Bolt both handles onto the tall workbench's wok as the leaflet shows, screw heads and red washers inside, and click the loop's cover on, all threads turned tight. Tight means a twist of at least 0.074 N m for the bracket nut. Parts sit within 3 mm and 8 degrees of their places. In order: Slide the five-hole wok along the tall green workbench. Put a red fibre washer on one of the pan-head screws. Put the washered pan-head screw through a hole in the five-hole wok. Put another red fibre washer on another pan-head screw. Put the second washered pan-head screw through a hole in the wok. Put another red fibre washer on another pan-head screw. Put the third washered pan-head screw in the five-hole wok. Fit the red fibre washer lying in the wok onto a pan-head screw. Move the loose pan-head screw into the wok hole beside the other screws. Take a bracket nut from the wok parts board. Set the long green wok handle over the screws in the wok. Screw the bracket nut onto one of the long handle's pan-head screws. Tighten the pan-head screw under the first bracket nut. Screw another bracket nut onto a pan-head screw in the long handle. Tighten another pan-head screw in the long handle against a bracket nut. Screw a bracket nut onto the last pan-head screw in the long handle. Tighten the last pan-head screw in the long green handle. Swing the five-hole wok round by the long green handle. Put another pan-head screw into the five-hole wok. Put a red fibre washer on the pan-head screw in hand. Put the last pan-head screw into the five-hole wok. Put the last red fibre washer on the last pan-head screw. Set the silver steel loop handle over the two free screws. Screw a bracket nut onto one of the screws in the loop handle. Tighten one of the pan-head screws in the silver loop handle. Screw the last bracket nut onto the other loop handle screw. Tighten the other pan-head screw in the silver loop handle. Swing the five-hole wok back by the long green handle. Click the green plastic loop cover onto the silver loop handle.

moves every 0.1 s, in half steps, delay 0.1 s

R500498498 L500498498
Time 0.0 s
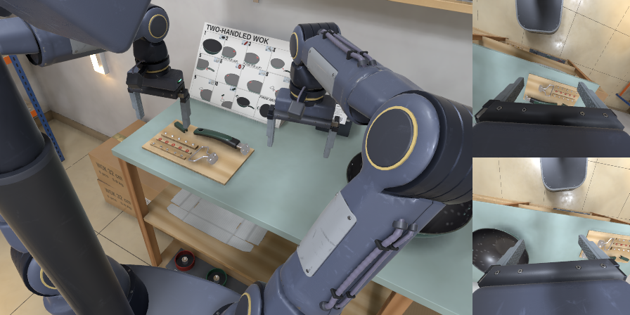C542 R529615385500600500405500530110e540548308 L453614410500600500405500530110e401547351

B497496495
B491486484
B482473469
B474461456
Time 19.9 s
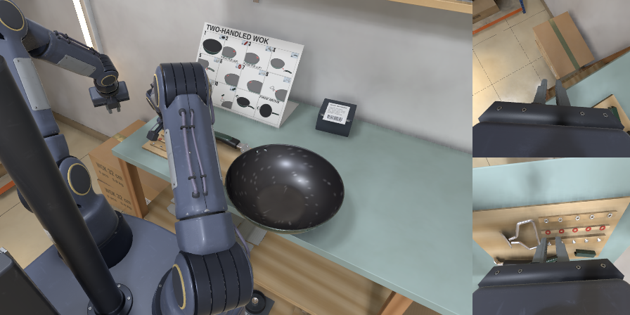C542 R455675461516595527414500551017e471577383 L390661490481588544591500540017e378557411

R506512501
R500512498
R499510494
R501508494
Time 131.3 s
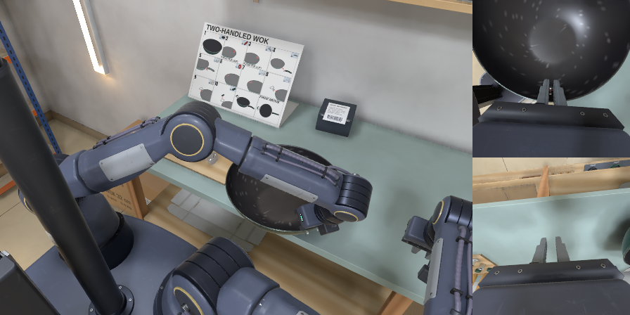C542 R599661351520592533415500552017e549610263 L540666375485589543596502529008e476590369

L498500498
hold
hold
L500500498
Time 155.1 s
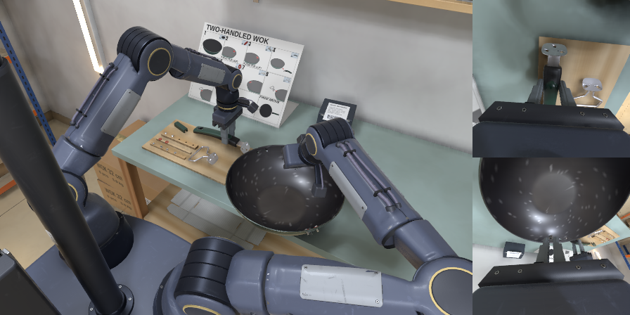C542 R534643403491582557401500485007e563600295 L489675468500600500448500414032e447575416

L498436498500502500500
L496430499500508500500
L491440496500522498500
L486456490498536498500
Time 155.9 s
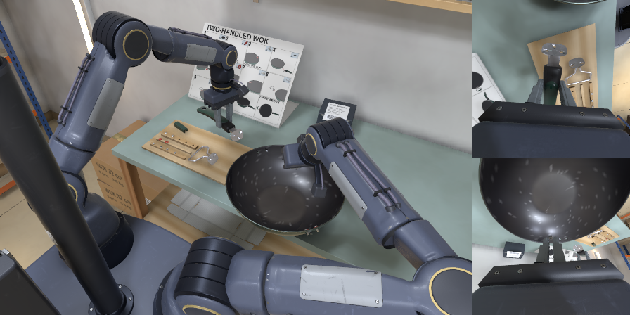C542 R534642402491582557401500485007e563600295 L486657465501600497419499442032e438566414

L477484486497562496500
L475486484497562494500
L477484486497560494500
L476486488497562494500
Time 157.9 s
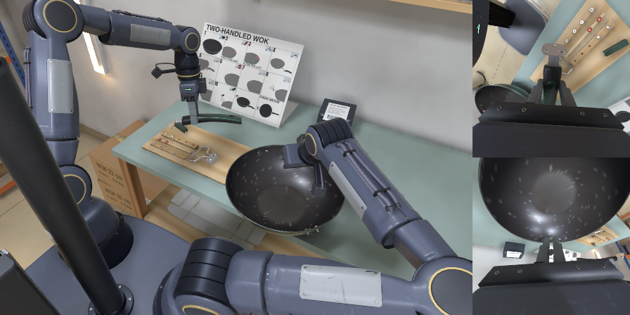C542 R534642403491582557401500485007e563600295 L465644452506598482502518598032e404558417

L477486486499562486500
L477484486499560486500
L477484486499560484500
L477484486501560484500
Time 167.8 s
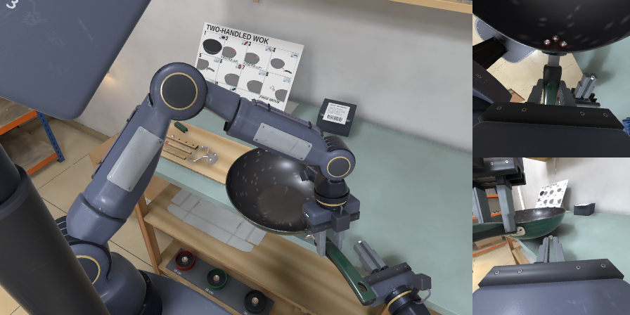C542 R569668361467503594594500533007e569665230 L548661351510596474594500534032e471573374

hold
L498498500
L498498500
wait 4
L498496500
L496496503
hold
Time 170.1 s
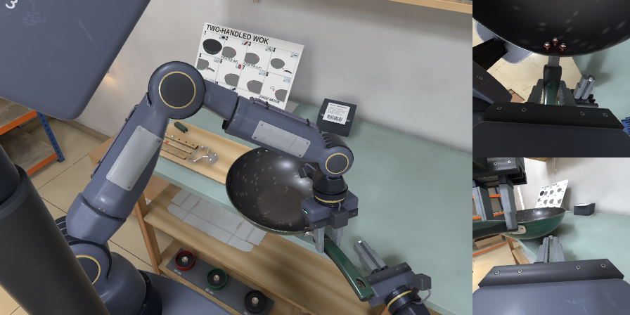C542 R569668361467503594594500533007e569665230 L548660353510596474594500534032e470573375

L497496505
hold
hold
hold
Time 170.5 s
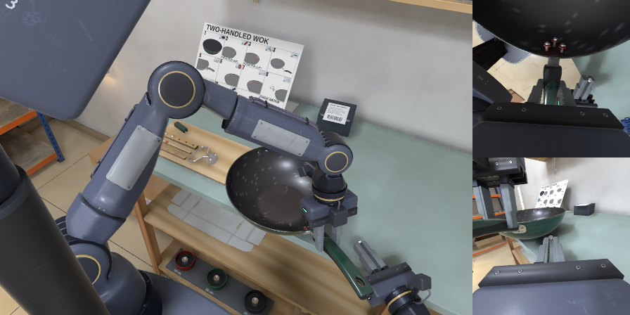C542 R569668361467503594594500533007e569665230 L547660354510596474594500534032e469573375

hold
L496496499
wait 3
R501490496495496485500
R505482493490492469500
R506474491484486454500
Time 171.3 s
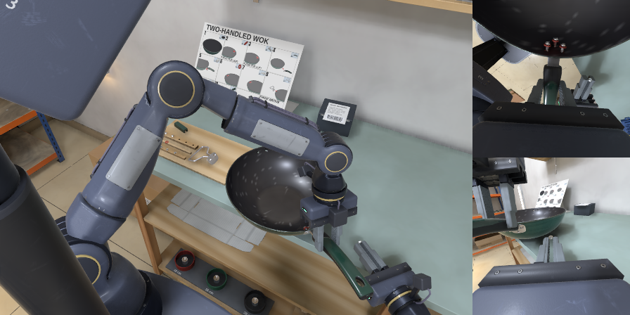C542 R569668361466505594594497534007e570664229 L547660354510596474594500534032e469573375

R506472491483482448500e546394506
R508468488482476446500e541394513
R510468486483472448500e534400520
R512466486483468448500e529408523
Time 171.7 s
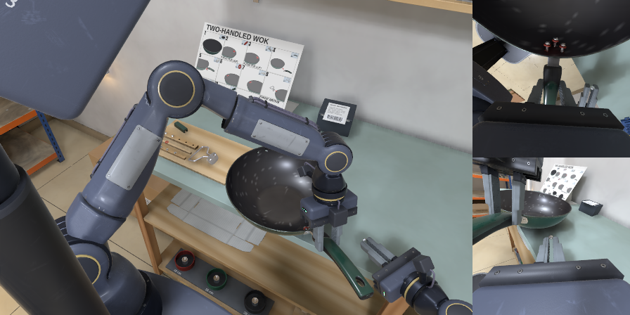C542 R571663359461528588584471547007e579643230 L547660354510596474594500534032e469573375

R510468486485466452500
R506470491488462453500
R505476495490460455500
R501482506497458458500
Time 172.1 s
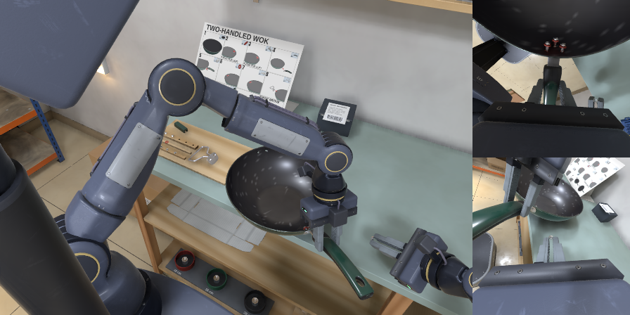C542 R574657356455552573555452568007e584626236 L547660354510596474594500534032e470572376

R499486514500454457500e524484557
R496490521503452461500
R494492521503452463500
R494490521506450466500
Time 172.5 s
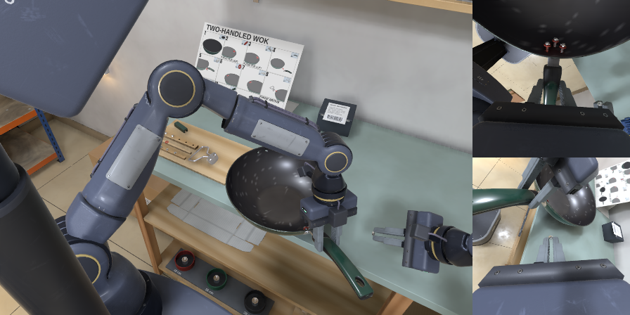C542 R574654358452566558515442580007e589621248 L547660354510596474594500534032e469573375

R494492521507448468500
R494492521507448470500e516502568
R494492521507446472500
R496490521508444476500
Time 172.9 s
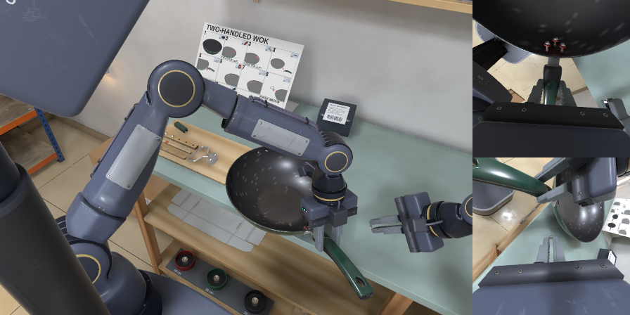C542 R574653363450575543472439574007e593619261 L547660354510596474594500534032e469572375

R496490521506442479500
R494490521507444481500e504500577
R494492521507444482500
R491492520510440486500
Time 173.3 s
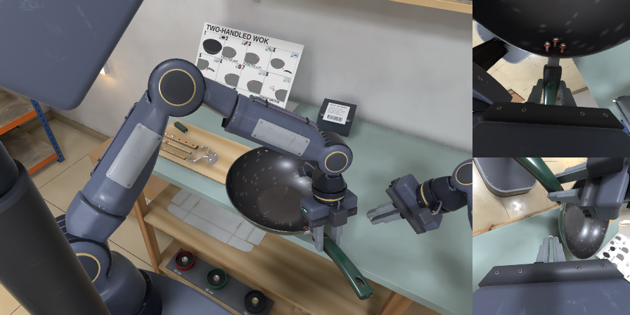C542 R573651367448581526437443553007e594618276 L547660354510596474594500534032e469572375

R489494516512440488500
R486496511515440491500e493510554
R481500507515440493500e492502548
R479502506516440497500e489478543
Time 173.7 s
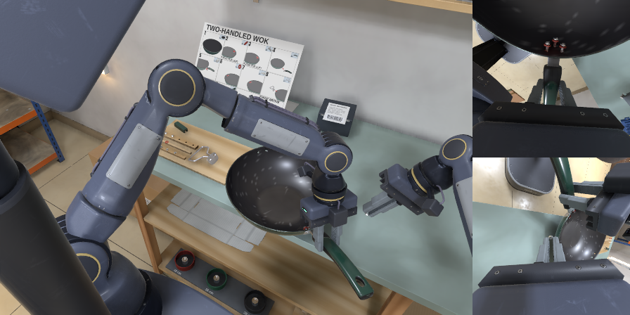C542 R572650371447584511418446517007e593618289 L547660354510596474594500534032e469572375

R479500506516442497500e488468535
R481502506516442499500e486468537
R481502506516442501500e485470539
R481502506517442505500e483470540
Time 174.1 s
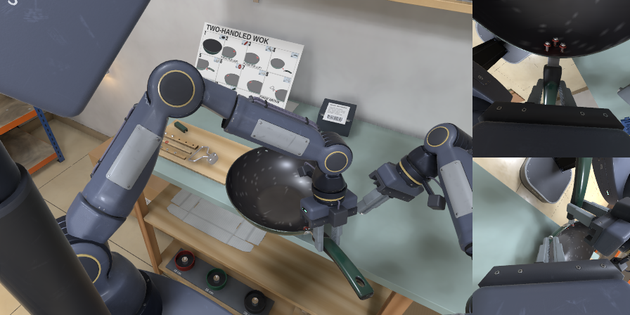C542 R568651372446584497419447475007e591613297 L547660354510596474594500534032e469573375

R479500506518440507500e481474542
R479500506518442509500e481478542
R479502506518442509500e479478542
R481502506518444511500e479482542
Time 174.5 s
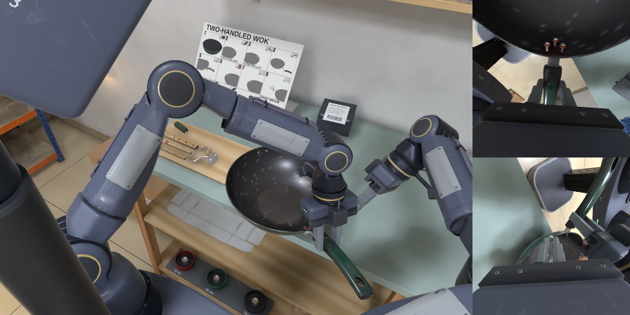C542 R564651374446583485440449439007e587608305 L547660354510596474594500534032e469573375

R479500506519442513500e477482543
R477504508519444517500e478490545
R474504511520444519500e476492545
R472508511520446519500e478502545
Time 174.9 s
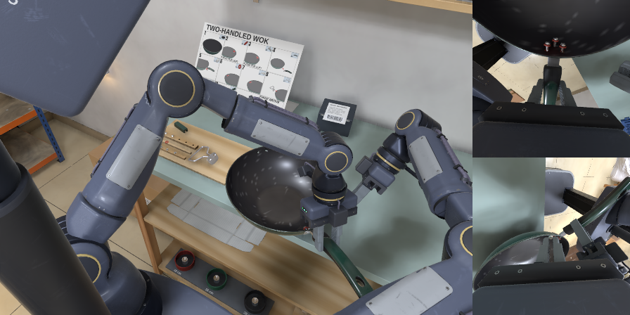C542 R560652375446580473475455415007e583604313 L547660354510596474594500534032e469573375

R472506511518448519500e475504543
R477506508515458516500e482510536
R483502507510470512500e487512527
R490500502505486507500e494508513
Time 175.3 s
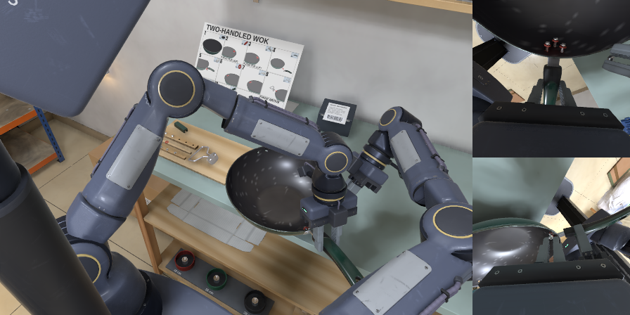C542 R555654377447577463513465407007e578605321 L547660354510596474594500534032e469573375

hold
hold
hold
R488508500498500502500
R476518502495500507500
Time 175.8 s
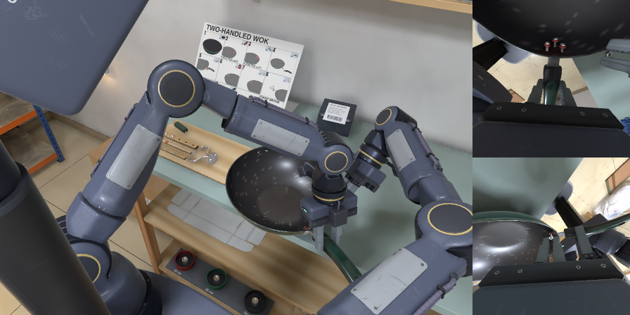C542 R555654378447576462520467408007e577605322 L547660354510596474594500534032e469573375

R464528504494500511500
R460530505492500512500
R458534503490500512500
R460532501490500512500
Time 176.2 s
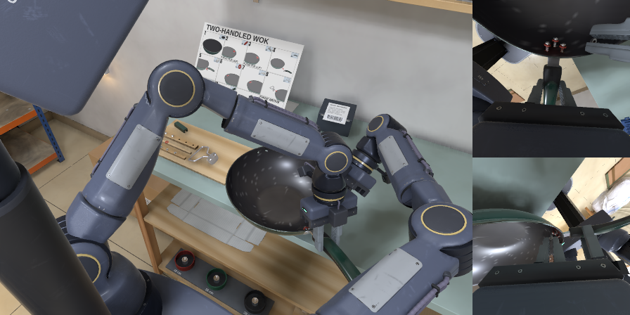C542 R549659379442570459522465409007e577610325 L547660354510596474594500534032e469573375

R465526496494500511500
R470522493496500509500
R480514489497500507500
R489510486
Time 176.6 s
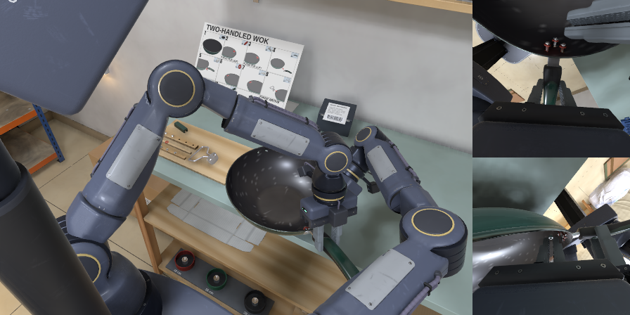C542 R542665378437563455525462411007e576616327 L547660354510596474594500534032e469573375

R496504487498500500500
R498502490
R499500494500500500500
hold
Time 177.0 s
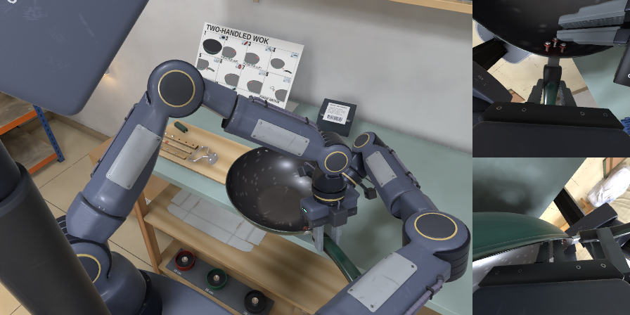C542 R541667376436562454526461412007e578617326 L547660354510596474594500534032e469573375

hold
R498498500
hold
R498498498
R497496496
R499496496
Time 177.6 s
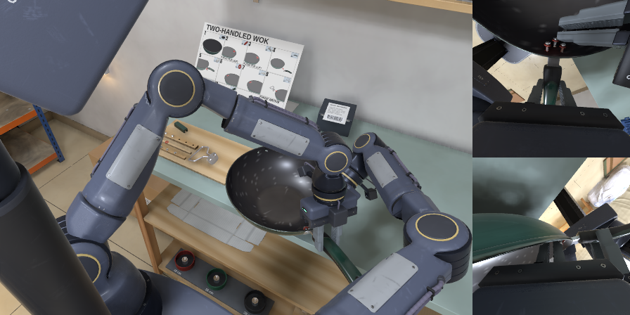C542 R541667376436562454526461412007e578616325 L547660354510596474594500534032e469573375

R499496496
R499496496
R497496494
hold
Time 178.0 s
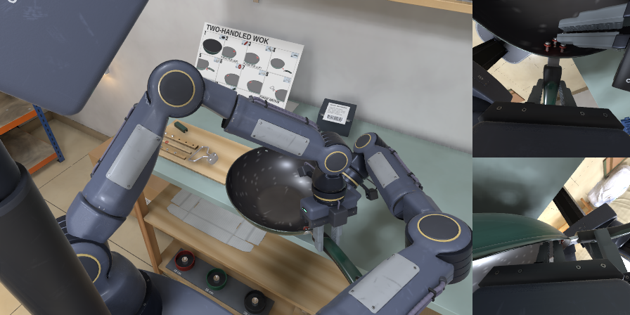C542 R541666375436562454526461412007e578616325 L547660354510596474594500534032e469573375

R497498496
hold
hold
R498498498
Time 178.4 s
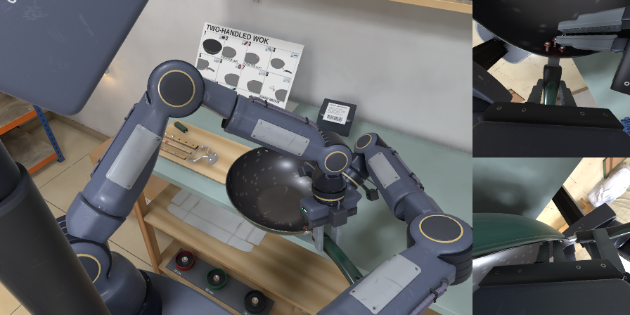C542 R541666375436562454526461412007e579616324 L547660354510596474594500534032e469573375

hold
hold
R495496505
R492496512
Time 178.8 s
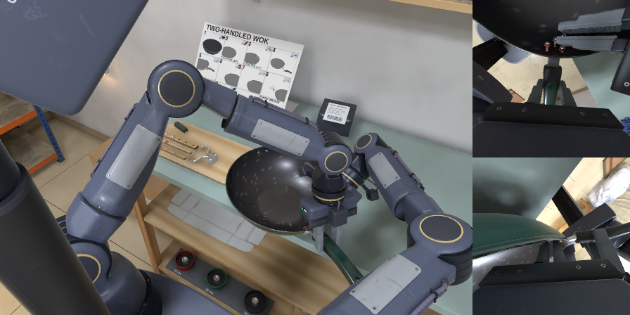C542 R542666374436562454526461412007e579616324 L547660354510596474594500534032e469573375

R486500513
R483508509
R483512505
R482514503
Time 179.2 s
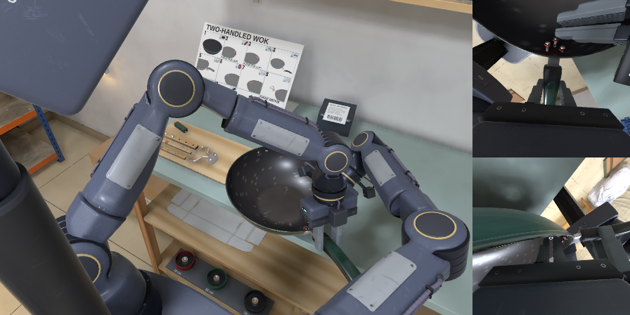C542 R540667377436562454526461412007e577616326 L547660354510596474594500534032e469573375

R486512501
R491510496
R499506492500502500500
R500504490
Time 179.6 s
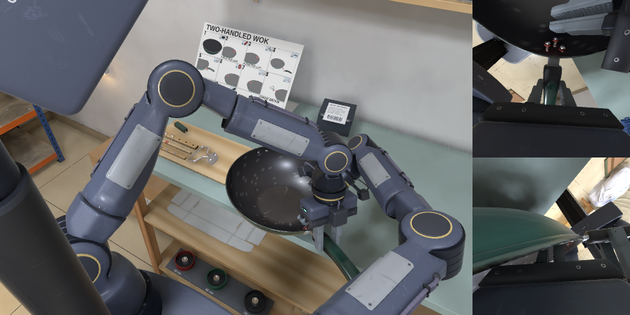C542 R537669377436562454526461412007e577618327 L547660354510596474594500534032e469573375

hold
hold
hold
hold
R499496496
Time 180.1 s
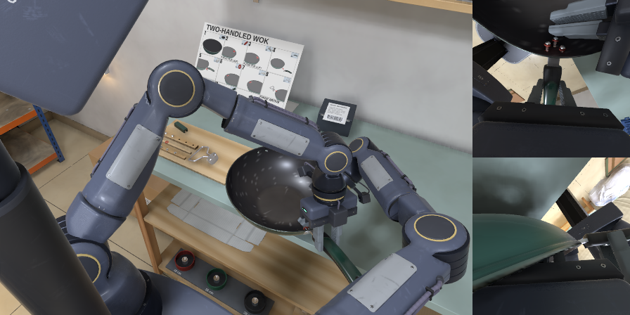C542 R538670376436561454525461411007e578618326 L547660354510596474594500534032e469573375

hold
R499496496
R499496496
R499496494
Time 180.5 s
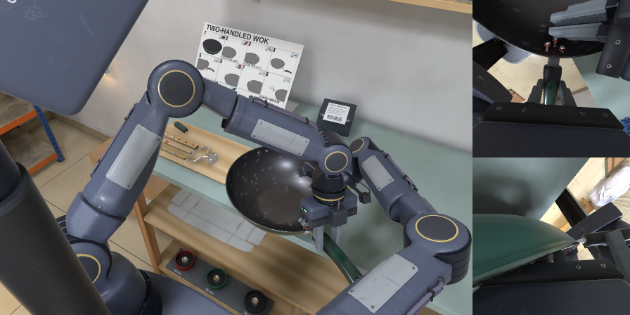C542 R538670375436561454525461411007e578617325 L547660354510596474594500534032e469573375

hold
R498498498
hold
hold
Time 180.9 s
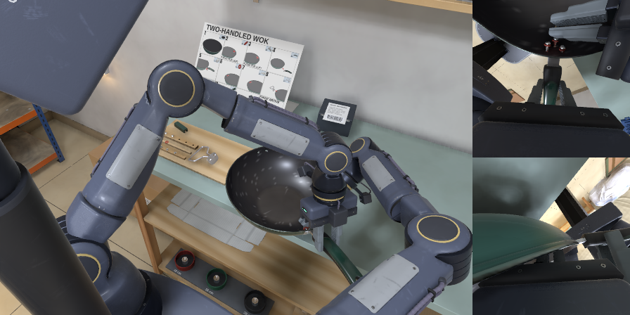C542 R538669375435562455525461411007e578617325 L547660354510596473594500534032e469573375

hold
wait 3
R498498498498498498500
R498496498
hold
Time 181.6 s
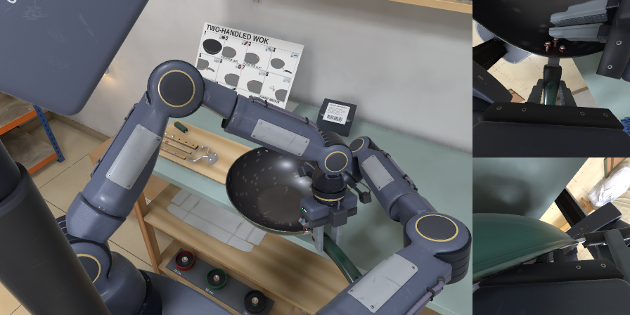C542 R538669375436561454526460412007e578617325 L547660354510596473594500534032e469573375

R498494498
hold
R498496498
R499498496
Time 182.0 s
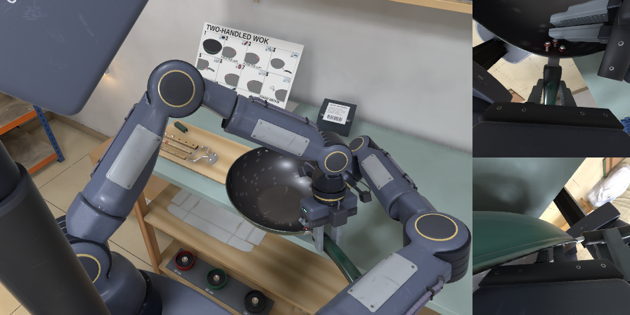C542 R538669375436561453526460412007e578617326 L547660354510596473594500534032e469573375

hold
hold
R498500498
hold
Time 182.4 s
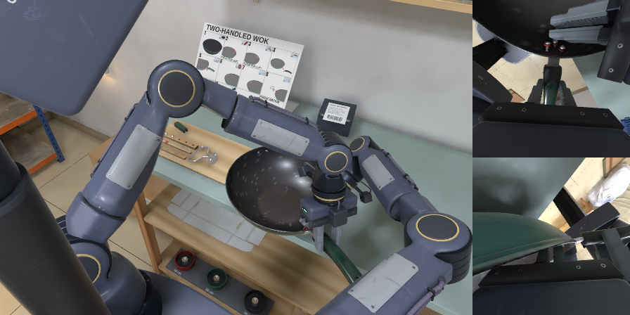C542 R538669375436561453526460412007e578617325 L547660354510596473594500534032e469573375

hold
R498498498
hold
hold
hold
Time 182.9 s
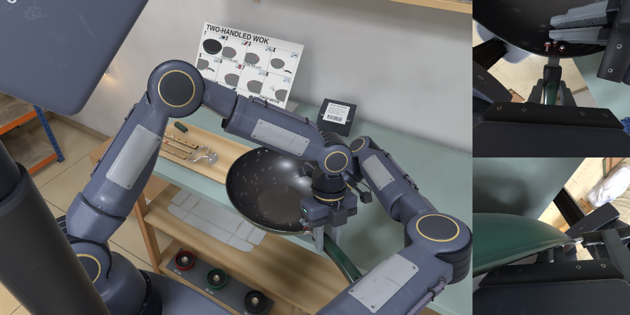C542 R538669375436561453526460412007e578617325 L547660354510596473594500534032e469573375

hold
R495496505
R492494510502500500500
R487492508
